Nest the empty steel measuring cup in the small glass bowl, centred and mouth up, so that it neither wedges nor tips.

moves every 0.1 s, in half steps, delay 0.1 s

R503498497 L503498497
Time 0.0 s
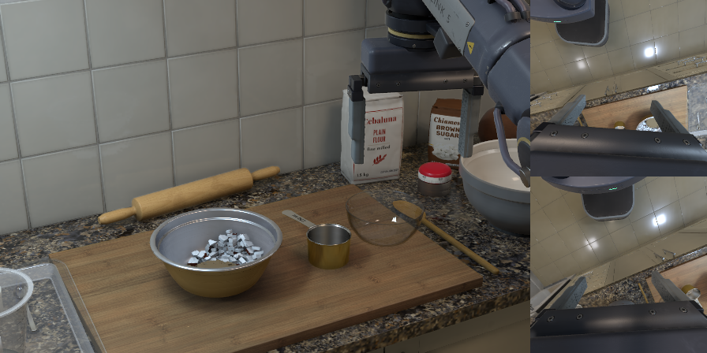C525 R616600501500600500401500489110e670574454 L540597477500600500401500489110e562565407

L501502510503500500500
L495506528506498500500
L489516552510496502500
L486528576514494504500
L484540588518492505500
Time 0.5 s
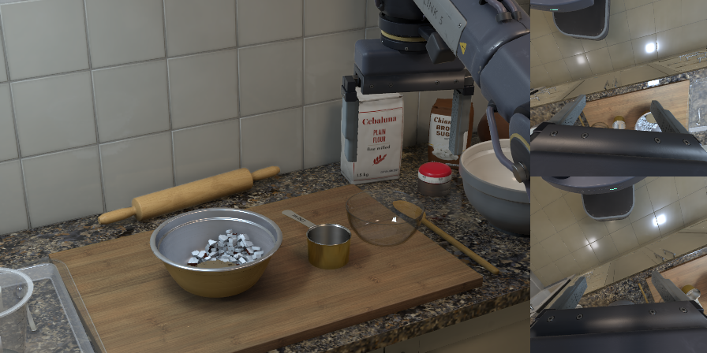C525 R616600501500600500401500489110e670574454 L538599485499600505401500487110e562566411

L484548594521492506475
L482554592521492506500
L484558594521492506500
L484560591520492504500
L484564591522492504500
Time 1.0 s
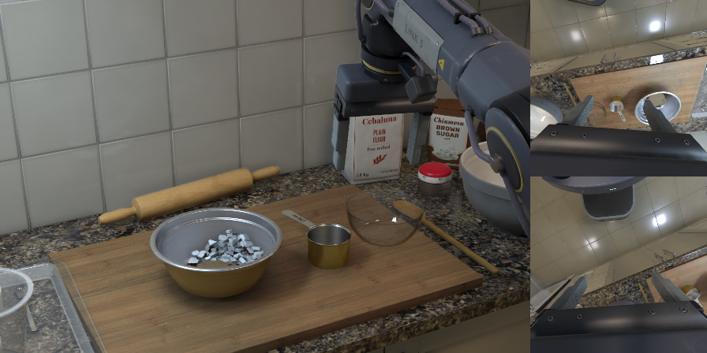C525 R616600501500600500401500489110e670573454 L533613509494598521402498480085e560569421

L484566585522492504500
L486568584522492504500
L486572584521492506500
L486572581521492506500
L486572576521492506500
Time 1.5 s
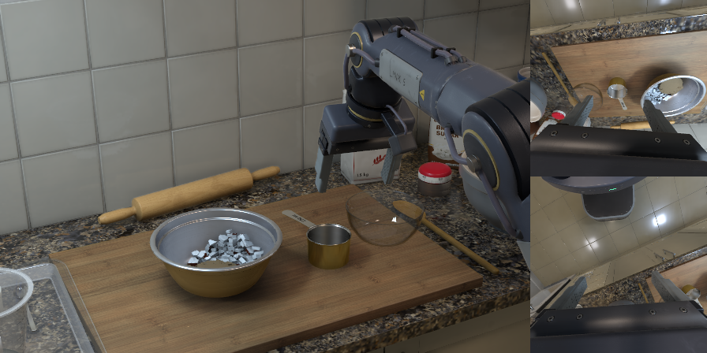C525 R616600501500600500401500489110e670573454 L529631531489592537404499473085e558573433

L487570567520492504500
L488556550515494502500
L492542533510498502500
L496522517
L501510504501500502500
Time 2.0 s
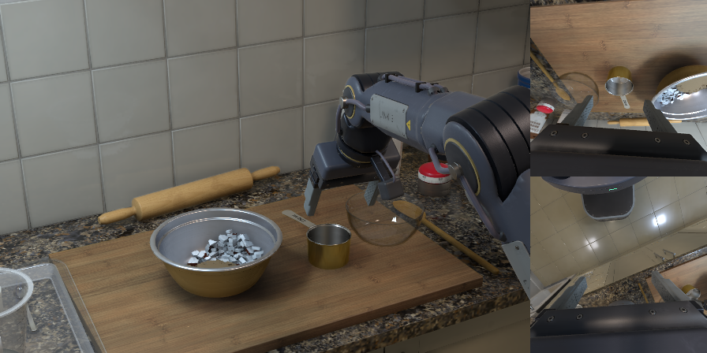C525 R616600501500600500401500489110e670573454 L526646545485587547405500469085e556579442

hold
L503496497
hold
R502500499
hold
L503496497
hold
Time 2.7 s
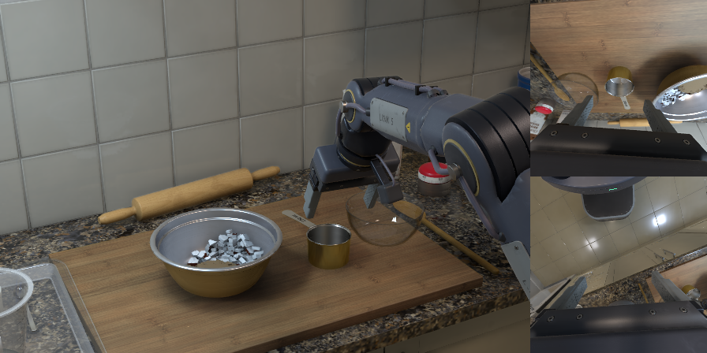C525 R616600501500600500401500489110e670573454 L526647545484587547405500468085e556580443

L503496497
hold
hold
L500514506500500500495
L496532514
L491554526
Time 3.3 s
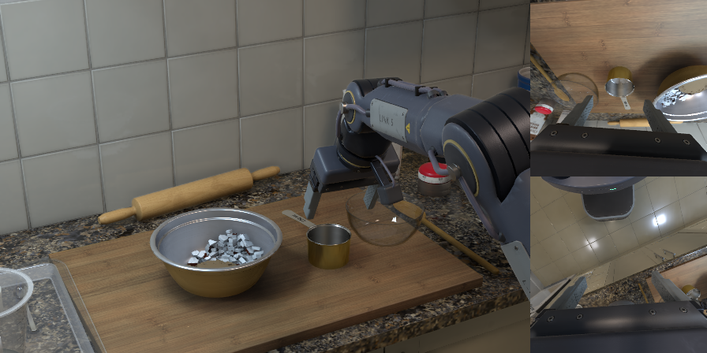C525 R616600501500600500401500489110e670573454 L526648546484587547405500468085e556580444

L489562533
L491558529
L494546524
L495530515
L496522511
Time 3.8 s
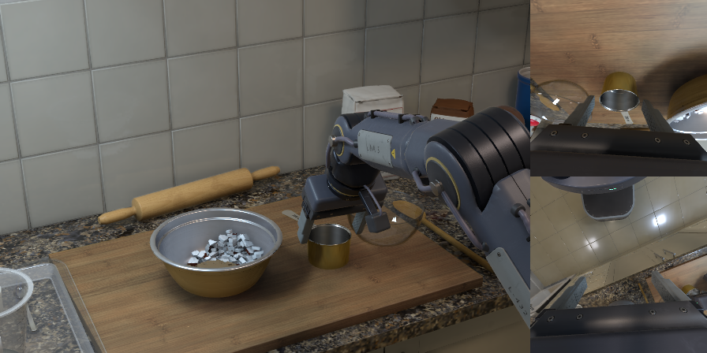C525 R616600501500600500401500489110e670573454 L523662553484587547405500468080e554588453

L500510506
hold
hold
L502496499501500502482
hold
hold
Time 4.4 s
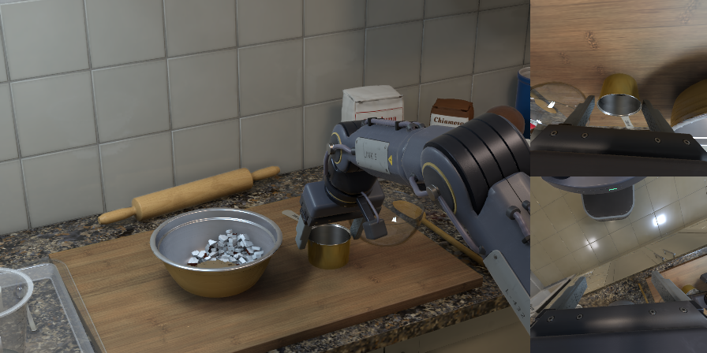C525 R616600501500600500401500489110e670573454 L522665555484586548405500468080e553590455

hold
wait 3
L503498497500500500493
L503498497500500500504
hold
hold
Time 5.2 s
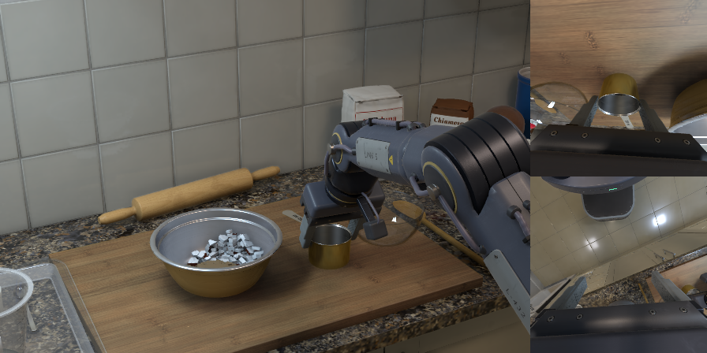C525 R616600501500600500401500489110e670573454 L522665555484586548405500468068e553590454

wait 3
L502476499
L504452499
L512422505
L525412513
L552420529
L578446544
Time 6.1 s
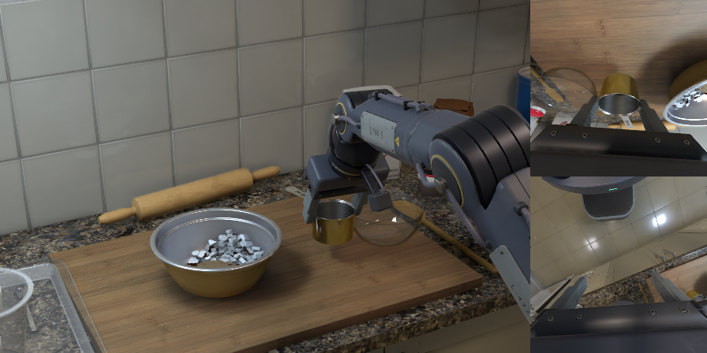C525 R616600501500600500401500489110e670573454 L524652556484586548405500468068e556588453

L593478555
L584498551
L565510539
L548510525
L522506510
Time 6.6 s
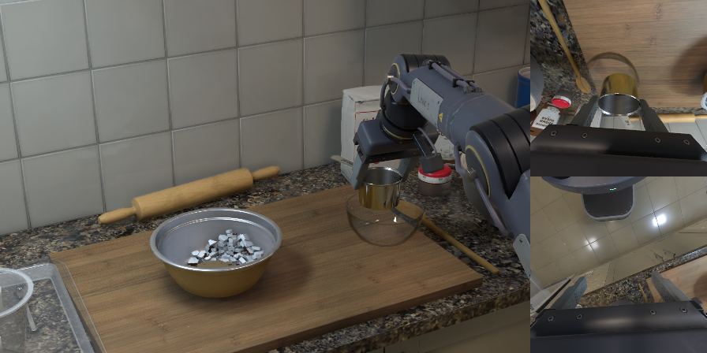C525 R616600501500600500401500489110e670573454 L544646568484587547405500468068e566591462

hold
hold
hold
L502514506503500503500
L503530513505500503500
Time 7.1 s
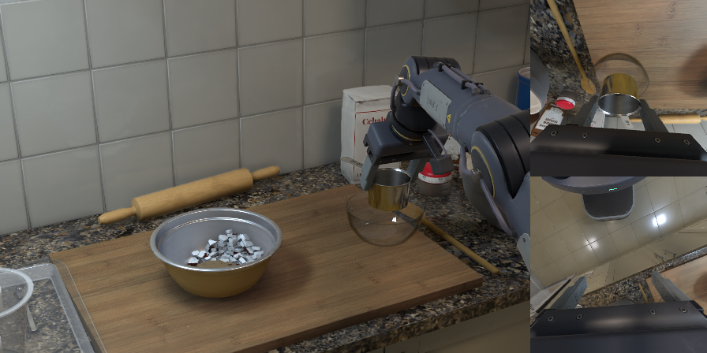C525 R616600501500600500401500489110e670573454 L547647570484586548405500468068e567592464

L502550514508500506500
L501556510509500508500
L501548504508500506500
L501532502505500503500
L502522499
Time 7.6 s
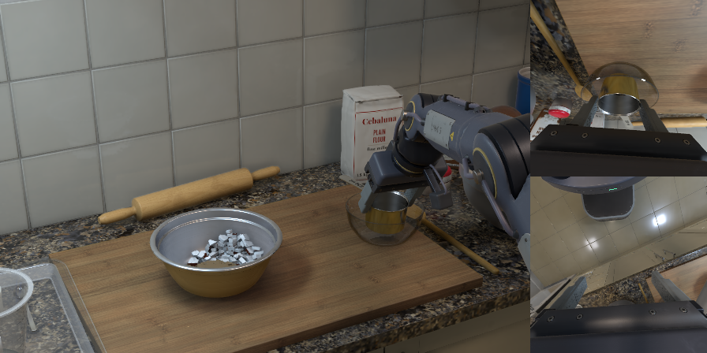C525 R616600501500600500401500489110e670573454 L546660573480582553405497468068e568593465

L503516497501500502500
hold
L502500499
hold
hold
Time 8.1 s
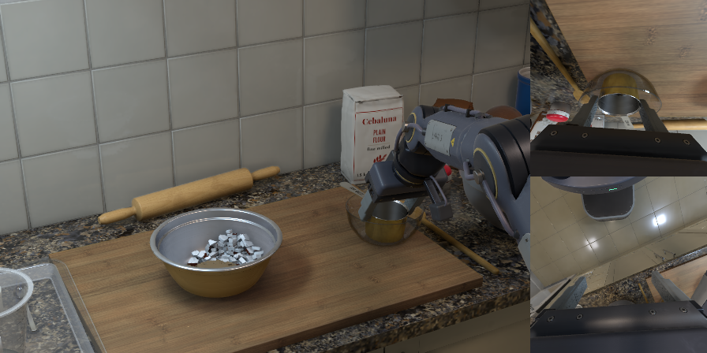C525 R616600501500600500401500489110e670573454 L547663573479582554405497468068e568594466

L503498497500500500510
L503498497500500500507
hold
hold
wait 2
L500494497
